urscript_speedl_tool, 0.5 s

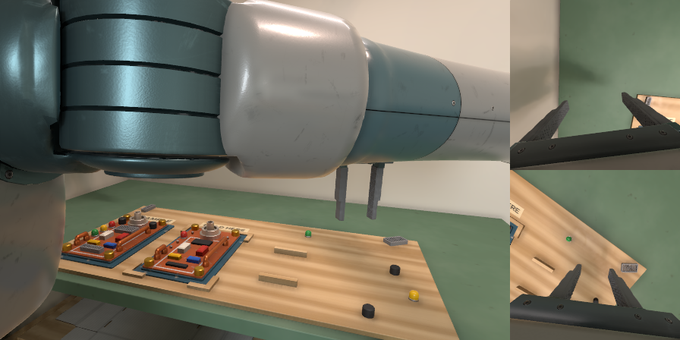R 233 242 717, 0 100 -1, 98 0 18, 65. L -474 216 1013, 0 100 0, 100 0 -5, 128. Base. Camera 328, 1 20 98, 100 -3 0

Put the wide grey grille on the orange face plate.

speedl(in_tool([0.004, 0.171, 0.065, 0.00, 0.00, -0.21]), a=5) # right
rq_move(125) # right
speedl(in_tool([0.000, 0.000, 0.000, 0.00, 0.00, 0.00]), a=5) # left
rq_move(0) # left
set_base([0.000, 0.000, 0.000])
